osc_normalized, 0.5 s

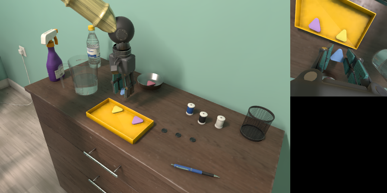R 861 -383 80, 3 -1 -100, -7 100 -1, 42. Camera 351 -827 520, 68 46 -57, 59 -81 5

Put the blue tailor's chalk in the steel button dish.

[0.655, 0.031, -0.004, -0.010, -0.079, -0.041, 0.32]
